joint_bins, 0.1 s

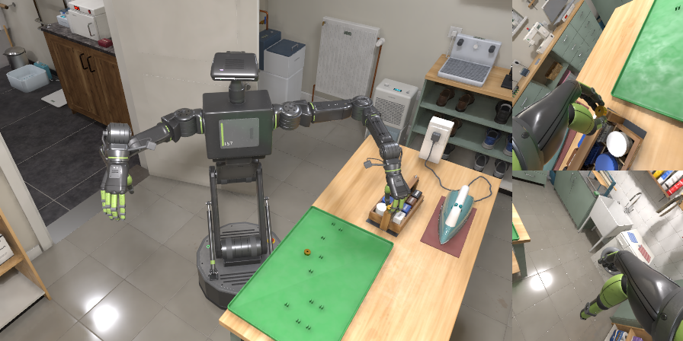R joints 86 57 -40 89 62 -105 26, 521 -395 350, 0 0 -100, 99 -16 0, 96, tips 15 -12 123, 21 106 124, 4 106 125, -13 107 122, -28 104 102. L joints 74 96 -77 96 83 -51 15, 428 561 129, 0 0 -100, -98 -19 0, 17, tips 16 -31 124, 25 -64 126, 6 -63 125, -10 -40 59, -21 -40 54. Torso joints 434. Base. Camera 1485 -103 1256, -76 10 -64, 12 99 0

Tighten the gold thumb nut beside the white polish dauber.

128 128 128 128 128 128 128 255 128 128 128 128 128 128 128 128 128 128 128 128 128 128 128 129 124 128 114 158 122 76 7 128 128 128 128 128 128 128 128 128 128 128 128 128 128 128 128 128 128 128
